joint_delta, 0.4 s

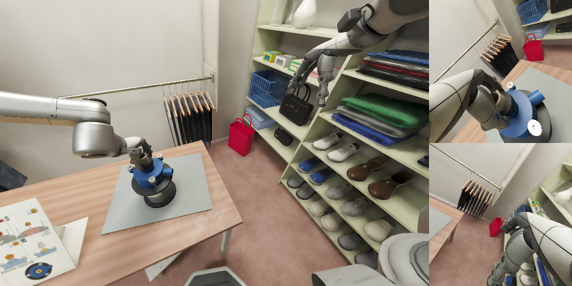R joints 64 84 -17 113 -94 100 -138, 499 -324 527, 0 0 -100, 100 0 0, 104, tips 9 -10 133, 25 112 135, 7 113 135, -11 113 131. L joints 105 73 -110 125 -122 51 -97, 538 215 261, 0 0 -100, -99 10 0, 55, tips 13 -16 134, 27 -87 136, 7 -89 136, -11 -47 61. Torso joints 765. Base. Camera 137 -12 700, 73 -10 -68, -13 -99 0

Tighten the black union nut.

R501499499500500501500500 L488354550442605834947512t499506500i499493500m500495500r500501506 B500500500
